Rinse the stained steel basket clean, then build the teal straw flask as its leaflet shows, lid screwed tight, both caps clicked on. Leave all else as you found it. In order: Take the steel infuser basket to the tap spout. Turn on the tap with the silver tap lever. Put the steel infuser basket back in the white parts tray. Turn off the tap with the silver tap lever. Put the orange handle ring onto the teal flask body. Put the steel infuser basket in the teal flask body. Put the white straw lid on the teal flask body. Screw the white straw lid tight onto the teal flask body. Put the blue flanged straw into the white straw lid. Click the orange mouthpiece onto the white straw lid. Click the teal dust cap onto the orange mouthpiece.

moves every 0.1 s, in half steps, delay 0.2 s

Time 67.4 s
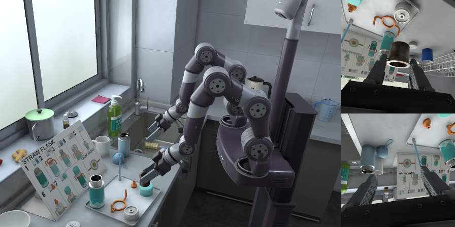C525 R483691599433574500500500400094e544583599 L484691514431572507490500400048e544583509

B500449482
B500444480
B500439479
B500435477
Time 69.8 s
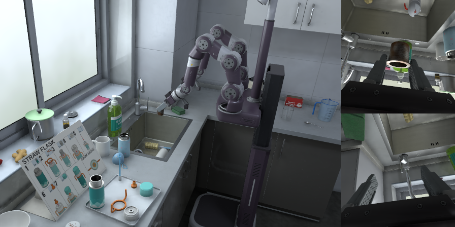C525 R519691757436574520470500405094e577583738 L494691676436572527461500408048e550583652

hold
hold
hold
hold
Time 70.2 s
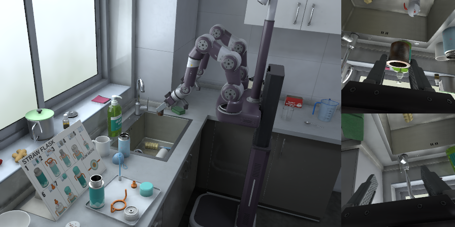C525 R520691757436574520470500405094e577583738 L494690676436572527461500408048e550583652

R474512508500492503460 L489516525500506500500
R445528521498482506460 L478534553500510500500
R425538532497476508460 L468544574498512499500
R418540534499476509479 L465548581500514497500
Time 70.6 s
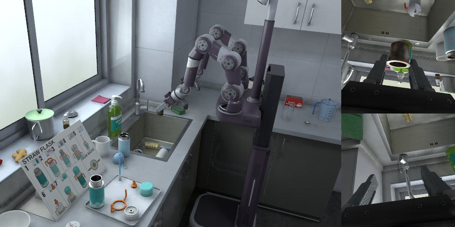C525 R516693758434573517474500403070e573587742 L493693679437572529458500409048e546587656

R418540531500474510500 L467550580501514498500
R419538530501474513500 L469550576501514498500
R420538531501474516500 L469548579500514500500
R420540531501476516500 L468548578500512500500
